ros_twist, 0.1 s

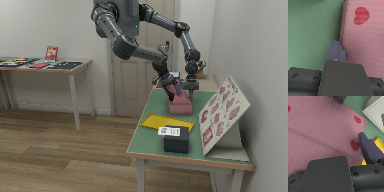R 438 -76 115, 45 16 -88, 83 -44 35, 94. L 531 -4 57, 12 -25 -96, -94 -34 -3, 0. Base. Camera 846 -1294 605, -42 83 -37, 89 45 -1

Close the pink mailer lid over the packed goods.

right_twist: {linear: {x: 0.023, y: -0.003, z: -0.044}, angular: {x: -0.19, y: 0.42, z: 0.38}}
right_gripper: {position: 0.094}
left_twist: {linear: {x: 0.000, y: 0.000, z: 0.000}, angular: {x: 0.00, y: 0.00, z: 0.00}}
left_gripper: {position: 0.000}
cmd_vel: {linear: {x: 0.000, y: 0.000}, angular: {z: 0.00}}
